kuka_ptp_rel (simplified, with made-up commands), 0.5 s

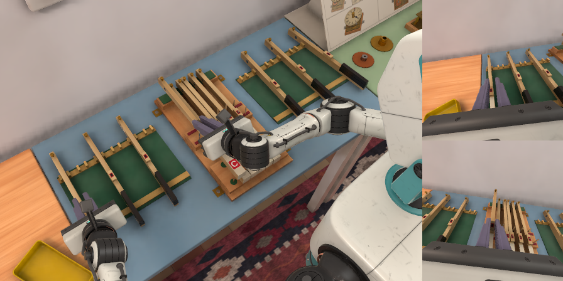R joints 62 -8 -72 91 2 -104 -105, 555 91 992, 83 -6 -55, -7 -100 0, 13. L joints 55 88 -68 107 56 -27 -145, 575 453 957, 82 -6 -57, -7 -100 1, 17. Torso joints 353. Base. Camera 72 448 1870, 41 -33 -85, -63 -78 0

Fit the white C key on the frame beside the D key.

R: PTP_REL {A1 -0.20, A2 -0.51, A3 -0.43, A4 -1.03, A5 -0.27, A6 0.61, A7 0.37}
R: GRIP(0.2)
L: PTP_REL {A1 -1.15, A2 -0.24, A3 -0.79, A4 -1.36, A5 -0.90, A6 2.17, A7 0.26}
